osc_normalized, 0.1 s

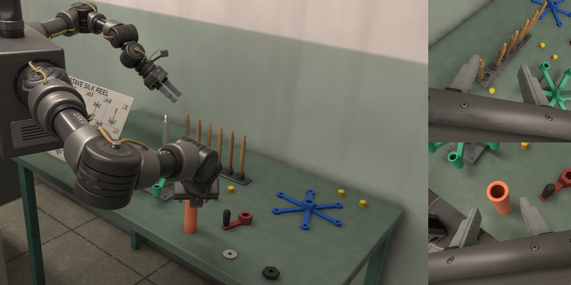R 376 -411 133, 33 62 -71, 88 -47 0, 58. L 589 60 250, 57 -51 -64, -67 -74 0, 57. Base. Camera -204 -1303 766, 53 75 -40, 83 -56 6

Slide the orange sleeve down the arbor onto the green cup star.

[0.024, 0.046, -0.046, 0.000, 0.000, 0.000, -0.06, 0.000, 0.000, 0.000, 0.000, 0.000, 0.000, -0.04, 0.000, 0.000, 0.000]
